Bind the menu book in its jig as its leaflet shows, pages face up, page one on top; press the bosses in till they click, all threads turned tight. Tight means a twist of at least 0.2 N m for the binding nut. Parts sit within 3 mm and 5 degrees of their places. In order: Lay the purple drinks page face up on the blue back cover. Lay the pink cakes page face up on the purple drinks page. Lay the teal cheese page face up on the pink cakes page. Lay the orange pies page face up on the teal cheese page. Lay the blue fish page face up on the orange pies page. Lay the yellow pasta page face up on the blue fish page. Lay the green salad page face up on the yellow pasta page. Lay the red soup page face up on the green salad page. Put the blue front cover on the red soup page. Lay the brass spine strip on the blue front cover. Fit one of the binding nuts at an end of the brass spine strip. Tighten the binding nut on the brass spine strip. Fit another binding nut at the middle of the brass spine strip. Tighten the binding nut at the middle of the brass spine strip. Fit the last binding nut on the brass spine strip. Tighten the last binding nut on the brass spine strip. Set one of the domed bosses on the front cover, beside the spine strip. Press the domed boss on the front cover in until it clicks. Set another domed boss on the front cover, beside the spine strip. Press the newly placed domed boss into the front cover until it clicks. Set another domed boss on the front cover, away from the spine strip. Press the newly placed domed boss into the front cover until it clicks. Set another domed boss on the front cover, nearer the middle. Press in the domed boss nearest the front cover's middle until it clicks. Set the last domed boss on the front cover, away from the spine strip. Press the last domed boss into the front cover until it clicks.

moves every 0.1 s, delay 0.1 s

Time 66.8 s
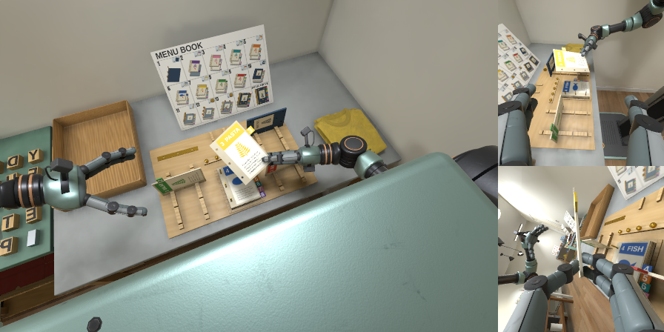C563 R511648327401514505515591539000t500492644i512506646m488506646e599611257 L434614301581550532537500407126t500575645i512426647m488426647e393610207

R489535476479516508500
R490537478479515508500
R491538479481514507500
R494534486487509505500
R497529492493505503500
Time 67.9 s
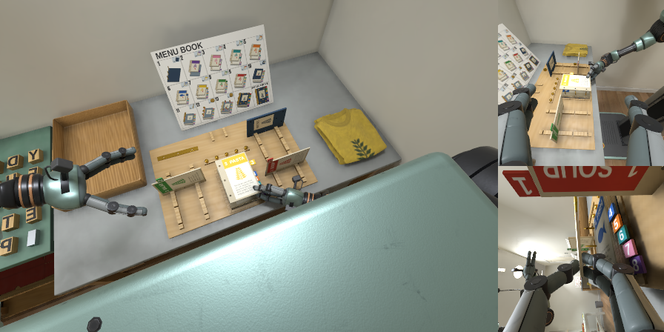C563 R505672317404505528506600501000t500492644i512506646m488506646e580619242 L434614301581550532537500407126t500575645i512426647m488426647e393610207

R500507499499499493500
R501506499500500494500
R501504499501500496500
R501502499502500496500
R500501499503500496500
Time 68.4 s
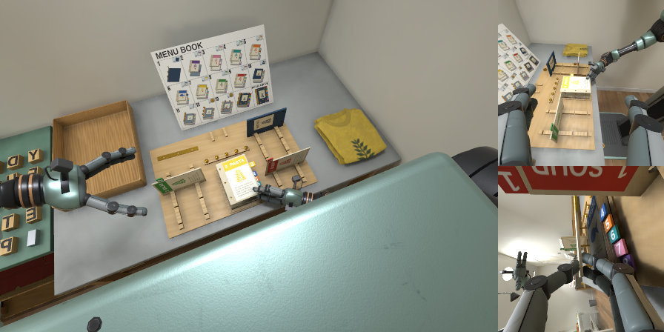C563 R506675317405514528515599500000t500492644i512506646m488506646e581618241 L434614301581550532537500407126t500575645i512426647m488426647e393610207

R500499499503500495500
R499498499503500493500
R500498499502500493500
R500498499502500494500
hold
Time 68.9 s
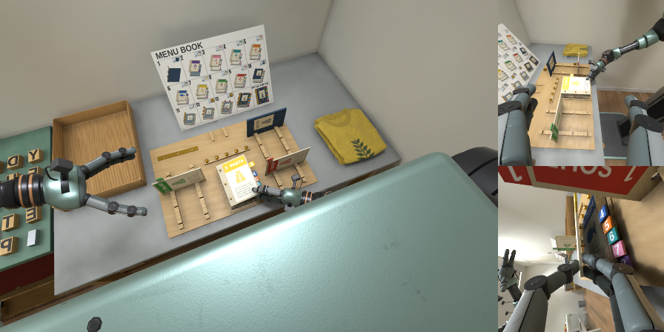C563 R505675316407523528526597505000t500492644i512506646m488506646e583617238 L434614301581550532537500407126t500575645i512426647m488426647e393610207

R500499499501500499500
hold
hold
R501498499t500519490i500484492m500483492
Rt500507497i500495498m500494498
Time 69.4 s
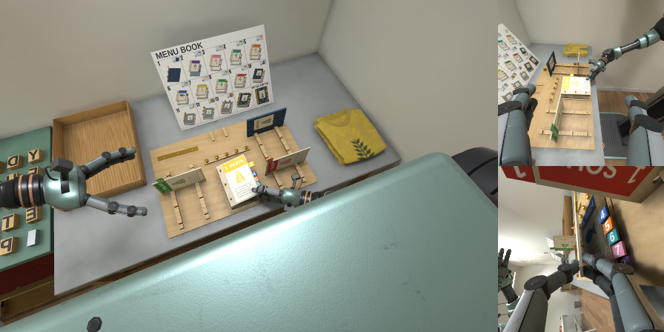C563 R505675316407525529528596506000t500492644i512506646m488506646e583616238 L434614301581550532537500407126t500575645i512426647m488426647e393610207

R501497499t500499500i500501500m500501500
R503496499t500498500i500502500m500502500
R512494496t500497500i500503500m500503500
R521493493t500497499i500504499m500504499
R524491492504498500500t500494500i500507500m500507500
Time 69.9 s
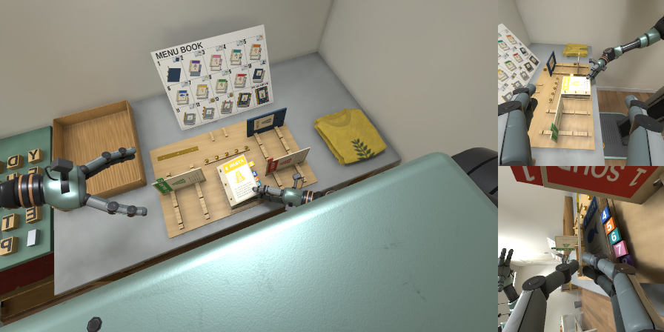C563 R508673315407525529528596506004t500488645i512510646m488510647e588614237 L434614301581550532537500407126t500575645i512426647m488426647e394610207

R521488494509494500500t500496501m500506500
R506484499515489500500t500497501i500504501
R490481506521485500500
R480480510525483499500
R476480511525483499500t500499500
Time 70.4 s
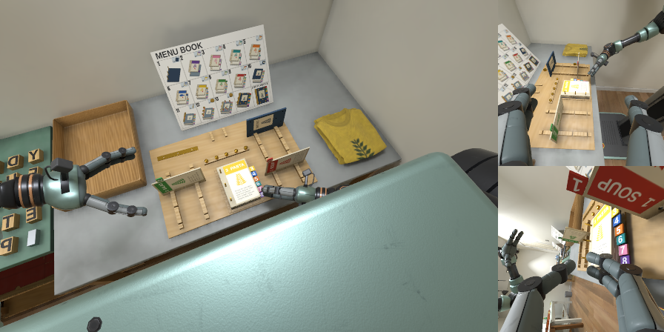C563 R511665315403520517525590535016t500483645i512516646m488516647e593613244 L434614301581550532537500407126t500575645i512426647m488426647e393610207

R474480512524483499500
R473479512524483499500
R473480512523484499500
R472481513523484500500
R471483514523483499500
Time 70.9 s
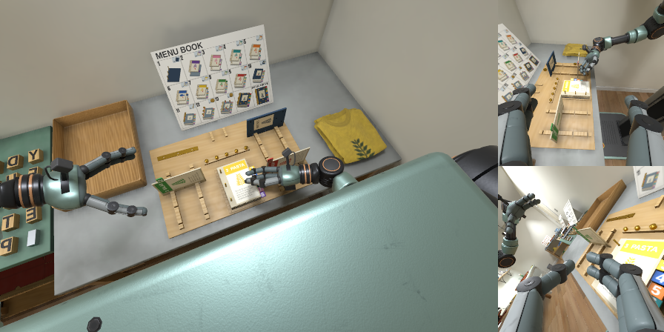C563 R497655321402519495509565576016t500483645i512516647m488516647e582621255 L434614301581550532537500407126t500575645i512426647m488426647e393610207

R470486513523484499500
R468490514524484499500
R467495514523484499500
R467502515522484499500
R465508515522484499500
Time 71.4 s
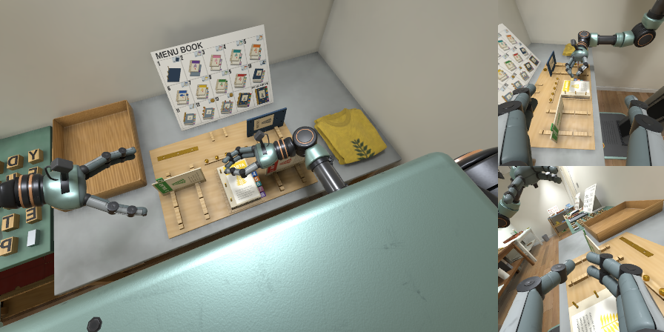C563 R480651329407527476483527595017t500483645i512516647m488516647e560626271 L434614301581550532537500407126t500575645i512426647m488426647e393610207

R466517513520486499500
R468523511517489499500
R473524504510493499500
R478522496504497499500
R483519493
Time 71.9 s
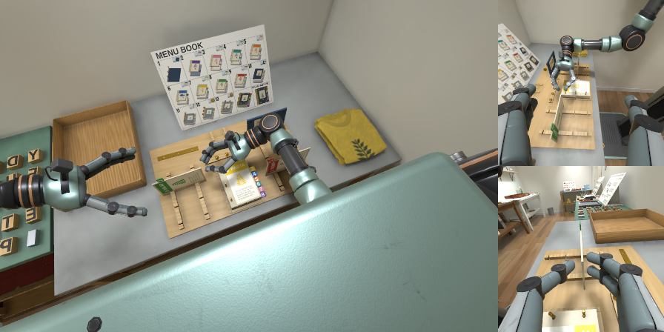C563 R463662333413536466464501593017t500483645i512516647m488516647e542624281 L434614300581550532537500407126t500575645i512426647m488426647e394610206

R487515493
R492509496
hold
hold
hold
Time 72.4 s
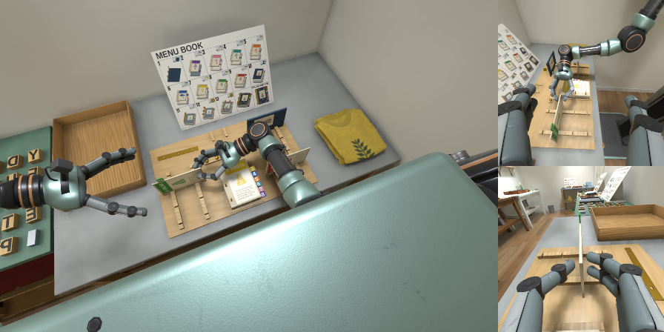C563 R458667332413536466464500593017t500483645i512516647m488516647e539624281 L434614300581550532537500407126t500575645i512426647m488426647e394610207

hold
hold
hold
R502499500
hold
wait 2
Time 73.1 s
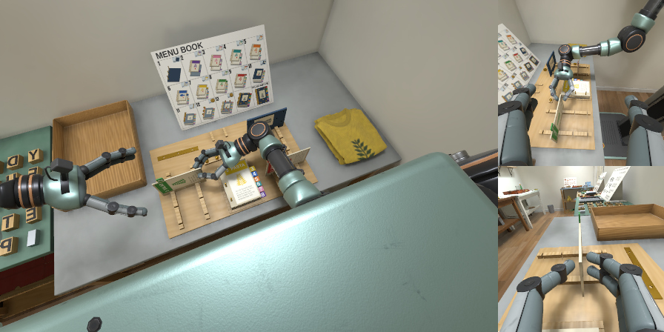C563 R458667332413536466464500593017t500483645i512516647m488516647e539624281 L434614300581550532537500407126t500575645i512426647m488426647e394610207

R500500499501500501500t500504500i500495500m500495500
hold
Rt500504500i500495500m500495500
Rt500504500i500495500m500495500
R501499499t500504500i500495500m500495500
Rt500504500i500495500m500495500
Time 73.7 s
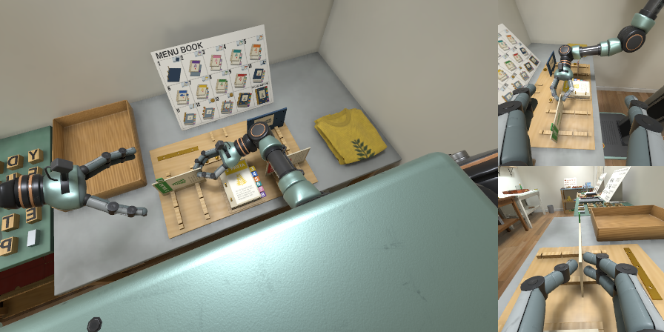C563 R458667332413536467464499593005t500488645i512510647m488510647e539624281 L434614300581550532537500407126t500575645i512426647m488426647e394610207

Rt500504500i500495500m500495500
Rt500509495i500493496m500492496
Rt500519489i500485492m500485492
Rt500527483i500479488m500479488
Ri500480489
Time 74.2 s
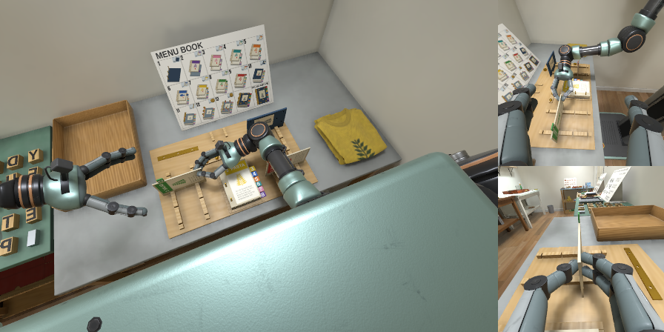C563 R458668332413536467464499593000t500491644i512506646m488506646e539624281 L434614300581550532537500407126t500575645i512426647m488426647e394610207

Rm500479488
hold
Ri500480489
R501498499
R504493500
R508487502
R514479504
R519472505499501501500
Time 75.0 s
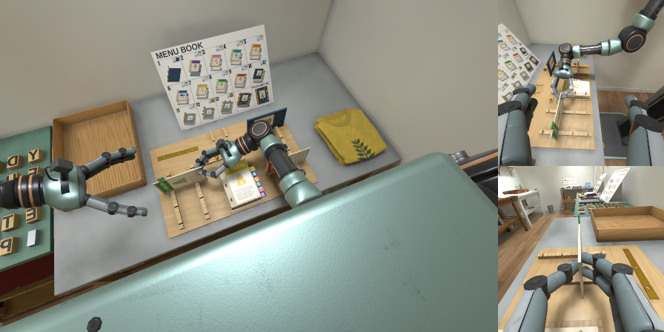C563 R460664332413536467464499593000t500491644i512506646m488506646e542625280 L434614300581550532537500407126t500575645i512426647m488426647e394610207

R523468502493505503500
R524469498487510506500
R525475492481515508500
R523482489478518510500
R522487487477519511500
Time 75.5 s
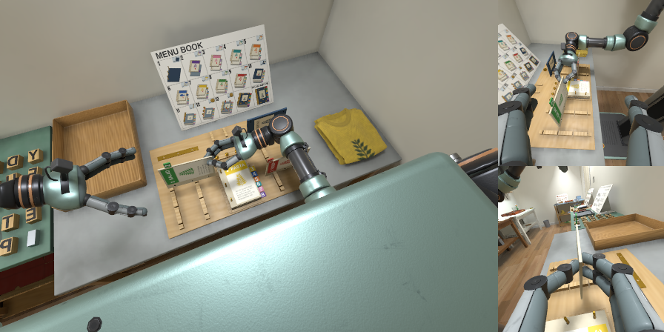C563 R472649332406523476480517596000t500491644i512506646m488506646e557627270 L434614300581550532536500407126t500575645i512426647m488426647e394610206

R522491487476520511500
R522495487476520511500
R522499486475520512500
R522504486476520512500
R521509487477520511500
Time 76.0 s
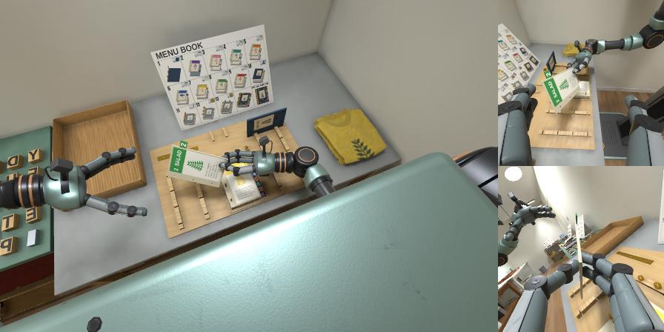C563 R483646326400499508506557582000t500491644i512506646m488506646e570623248 L434614300581550532537500407126t500575645i512426647m488426647e393610207

R521513487477519510500
R520515486477519510500
R520517487477519510500
R519518487477519510500
R520521487477519510500
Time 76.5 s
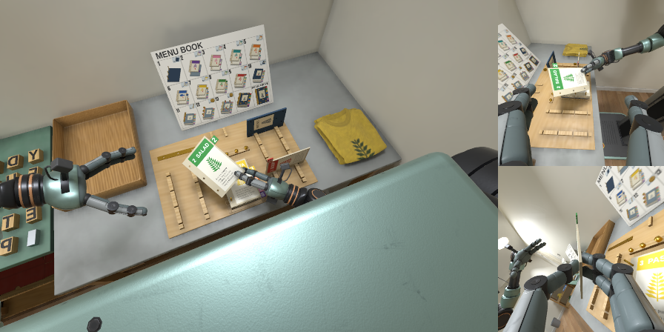C563 R494653320411493545516587546000t500491644i512506646m488506646e571617229 L434614301581550532537500407126t500575645i512426647m488426647e394611207

R520522487478519510500
R519522488479518510500
R517523489480516509500
R511525493486511506500
R506525496493506503500
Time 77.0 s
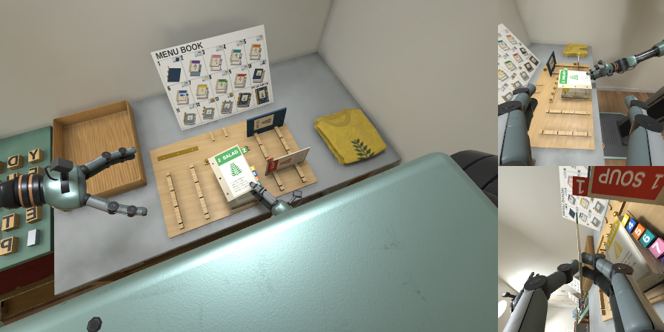C563 R504666315430502572507600504000t500491644i512506646m488506646e566612218 L434614301581550532537500407126t500575645i512426647m488426647e394611207

R502516499498503501500
R501507500
R501501500500500500500
hold
hold
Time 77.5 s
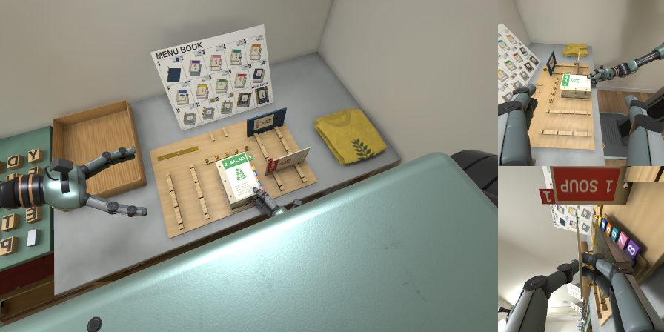C563 R505672315433504574506600500000t500491644i512506646m488506646e565613220 L434614301581550532537500407126t500575645i512426647m488426647e394610207

R500503500499500499500
R500507500498500497500
R500506500499500497500
R500502500501500496500
R500500500502500496500
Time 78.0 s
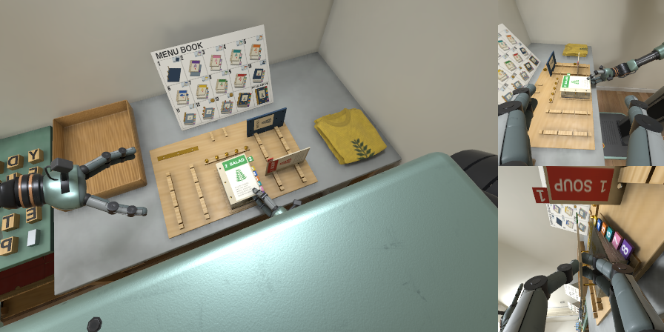C563 R505675315433507574510600499000t500491644i512506646m488506646e564613220 L434614301581550532537500407126t500575645i512426647m488426647e394610207

R501499499501500496500
R501499499501500496500
R500498500502500495500
R500497500503500494500
R500497499503500493500
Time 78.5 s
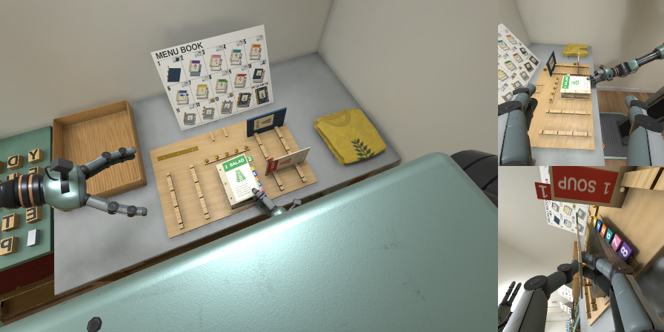C563 R504674315434511575519598502000t500491644i512506646m488506646e564612218 L434614301581550532537500407126t500575645i512426647m488426647e394610207

hold
hold
R501499500
hold
Rt500519490i500484492m500484492
Rt500507497i500494498m500494498
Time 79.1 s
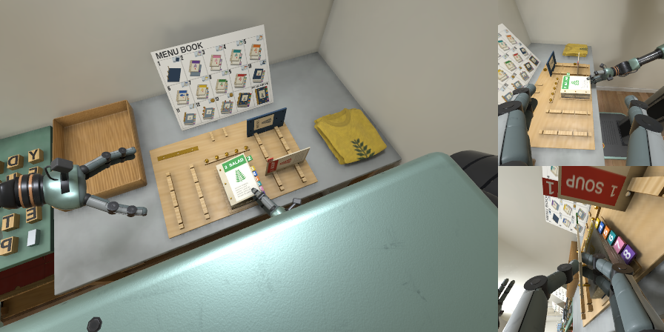C563 R504674315435513575524597504000t500491644i512506646m488506646e564612217 L434614301581550532537500407126t500575645i512426647m488426647e394610207

R501498499t500499500i500501500m500501500
R501497499t500498500i500502500m500502500
R502496498t500498499i500503499m500503499
R509496491t500497499i500504499m500504499
R517496483501499500500t500494500i500508500m500507500
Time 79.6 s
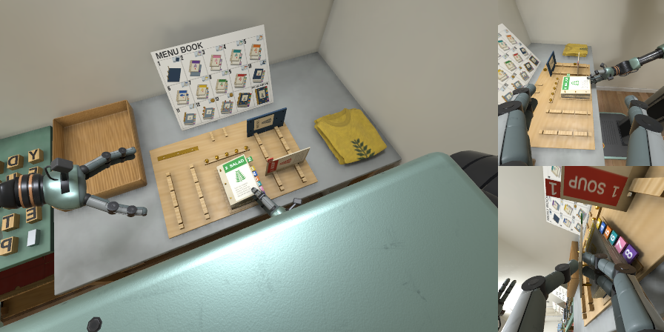C563 R506673313435513575524597504005t500488644i512510646m488509646e565610216 L434614301581550532537500407126t500575645i512426647m488426647e394610207

R524495481503497498500t500495501m500507501
R528495486506493496500i500504501
R531493498511487493500t500499501
R532491510515481489500
R530488520517478488500
